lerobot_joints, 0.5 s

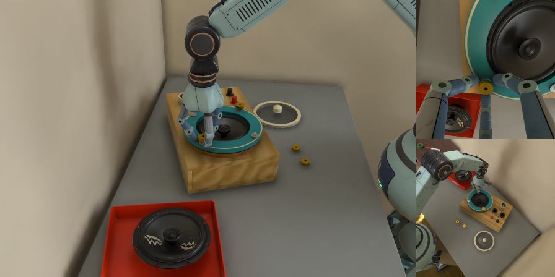R joints -16 39 83 -2 53 -167, 553 159 134, 0 0 -100, -100 -7 0, 31, tips 0 -23 146, 20 11 147, -21 12 146. Torso joints 318. Base. Camera 318 918 688, 23 -78 -58, -96 -28 1
{"j1.pos": -16.0, "j2.pos": 39.2, "j3.pos": 83.5, "j4.pos": -1.6, "j5.pos": 53.4, "j6.pos": -166.9, "grip.pos": 22, "thumb_x.pos": 0.0, "thumb_y.pos": -22.8, "thumb_z.pos": 146.1, "index_x.pos": 20.1, "index_y.pos": 11.5, "index_z.pos": 146.6, "middle_x.pos": -20.6, "middle_y.pos": 12.0, "middle_z.pos": 146.2, "t1.pos": 317.9, "forward.pos": 0.0, "left.pos": 0.0, "turn_left.pos": 0.0}

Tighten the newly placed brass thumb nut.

{"j1.pos": -16.0, "j2.pos": 39.2, "j3.pos": 83.5, "j4.pos": -1.5, "j5.pos": 53.4, "j6.pos": -165.8, "grip.pos": 15, "thumb_x.pos": 0.0, "thumb_y.pos": -18.9, "thumb_z.pos": 146.1, "index_x.pos": 16.1, "index_y.pos": 9.5, "index_z.pos": 146.6, "middle_x.pos": -16.6, "middle_y.pos": 10.0, "middle_z.pos": 146.2, "t1.pos": 317.9, "forward.pos": 0.0, "left.pos": -0.1, "turn_left.pos": 0.0}
